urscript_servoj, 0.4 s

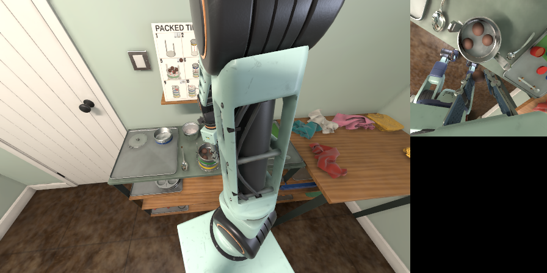R joints -25 11 -34 133 -5 47 -41, 315 -77 153, -16 -14 -98, 59 -81 2, 32. Torso joints 354. Base. Head -20 48. Camera -7 108 689, 63 -23 -74, -34 -94 0
servoj([-0.4419, 0.1841, -0.5952, 2.3187, -0.0795, 0.8133, -0.7221])
rq_move(196)
set_torso([0.354])
set_base([0.000, 0.000, 0.0000])
set_head([-0.3491, 0.8386])

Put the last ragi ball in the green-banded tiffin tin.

servoj([-0.3822, 0.3376, -0.5557, 2.1687, 0.0541, 0.8461, -0.7353])
rq_move(203)
